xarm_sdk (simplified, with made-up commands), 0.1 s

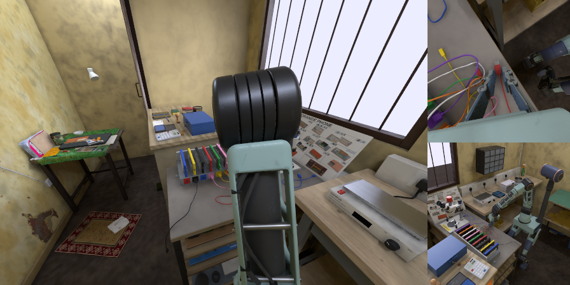R 372 -210 852, -10 -30 -95, -95 32 0, 20. Base. Camera 7 107 1391, 83 -27 -48, -31 -95 0
arm.set_servo_cartesian([372.5, -210.5, 852.3, -179.9, -18.1, -108.5])
arm.set_gripper_position(124)
base.move(0.0, 0.0, 0.0)

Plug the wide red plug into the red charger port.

arm.set_servo_cartesian([371.8, -212.4, 844.3, -179.8, -18.0, -108.5])
